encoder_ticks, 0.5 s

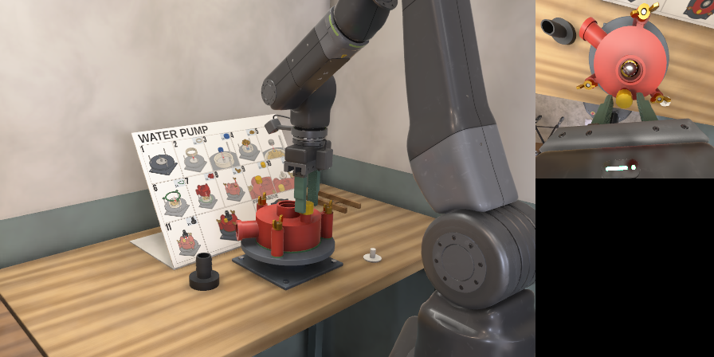R joints 27 28 97 0 55 157, 407 -251 151, 0 1 -100, -8 -100 -1, 42. Torso joints 441. Base. Camera 36 652 484, 43 -86 -28, -89 -46 1
2358,2367,3156,2052,2669,3833,42,441,0,0,2048

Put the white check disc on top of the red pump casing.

2430,2271,3237,2034,2534,3828,42,441,0,0,2048
